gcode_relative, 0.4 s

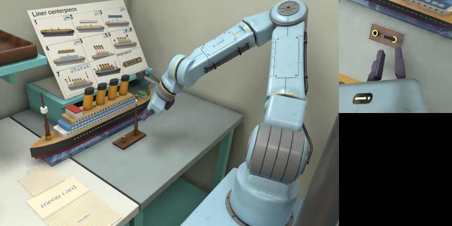R 490 -60 94, 50 28 -82, 49 -87 1, 24. Camera -53 577 571, 50 -71 -49, -79 -61 6

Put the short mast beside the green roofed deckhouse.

G91 G1 X3.9 Y1.5 Z-6.3 A0.1 B-0.3 C0.2 S23.6
